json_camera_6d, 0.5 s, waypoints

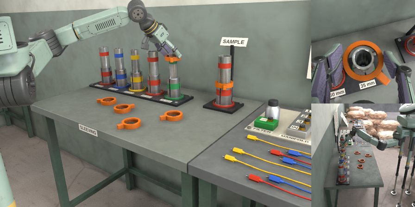R 72 -215 1209, 58 56 60, 56 26 -79, 69. Base. Camera 412, -5 -94 -34
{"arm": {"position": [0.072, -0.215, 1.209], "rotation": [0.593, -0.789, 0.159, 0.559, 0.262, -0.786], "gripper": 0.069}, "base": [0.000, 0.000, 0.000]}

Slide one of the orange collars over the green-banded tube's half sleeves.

{"arm": {"position": [0.075, -0.145, 1.235], "rotation": [0.594, -0.789, 0.159, 0.559, 0.262, -0.787], "gripper": 0.054}, "base": [0.000, 0.000, 0.000]}
